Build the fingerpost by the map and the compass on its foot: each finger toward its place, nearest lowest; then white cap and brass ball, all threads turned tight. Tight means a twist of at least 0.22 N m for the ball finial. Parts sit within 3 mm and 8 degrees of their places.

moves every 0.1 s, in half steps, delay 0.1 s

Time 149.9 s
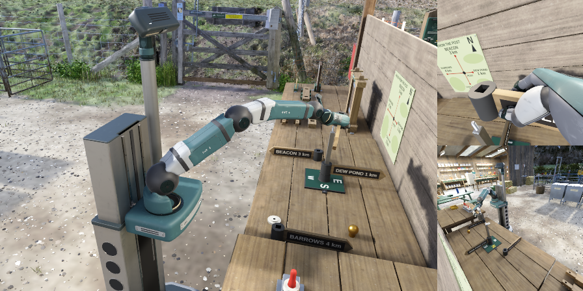C526 R637638597527560575594500467008t515536624i521559625m504559626e516604524

R497492496 B510500513
B506500509
hold
hold
hold
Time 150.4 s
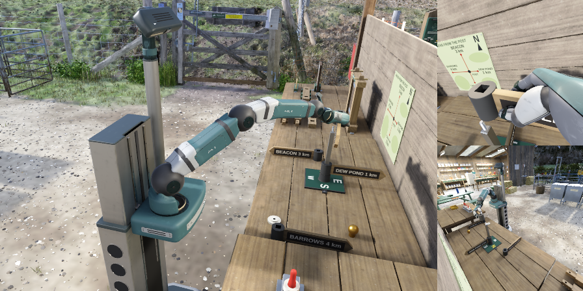C526 R638638601524560576595500469008t515536624i521559625m504559626e520604525

hold
hold
hold
hold
Rt504526489m501491496
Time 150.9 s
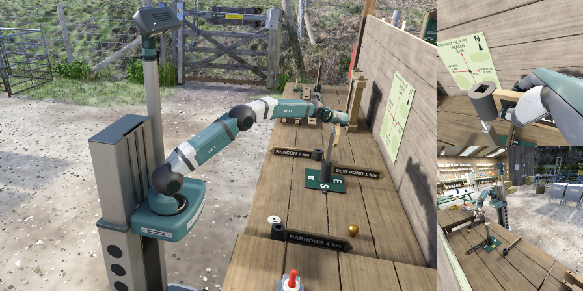C526 R637638602524560576595500470008t515536624i521559625m504559626e519604526

hold
hold
R498500513500498500500
R497506527498494500500
R497510535496494501500
R498506529496494501500
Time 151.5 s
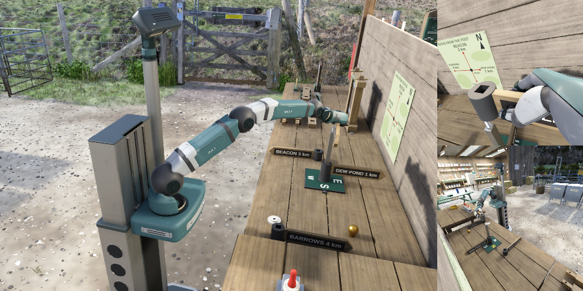C526 R637640605523561576596500471008t515536624i521559625m505559626e520607527

R497500515
hold
hold
hold
R498512500
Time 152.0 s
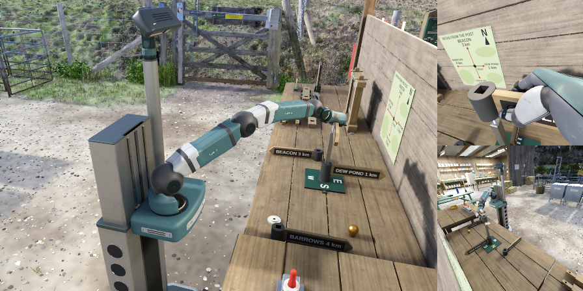C526 R637641609520563575596500474008t515536624i521559625m505559626e522612529

R498532500504500497500
R498540500
R498534500502500500500
R496524499
R498518498
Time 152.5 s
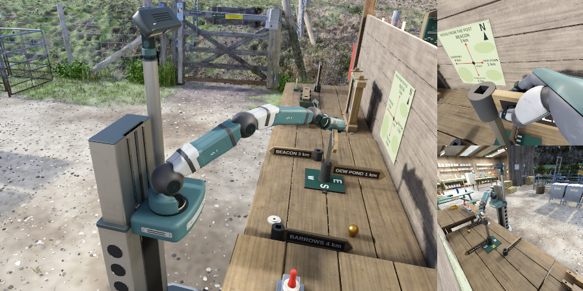C526 R637650609521562575596500474008t514536624i521559625m505559626e522613530

R500508498
R500506498t506527488m500491495
R500506498
R498510498
hold
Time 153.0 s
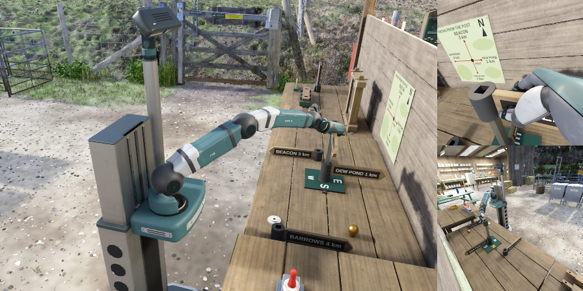C526 R638654609521562575596500473008t515536624i521559625m505559625e523614530

hold
hold
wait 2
R500500498498500500500
R500506498496498501500
R500514498494498501500
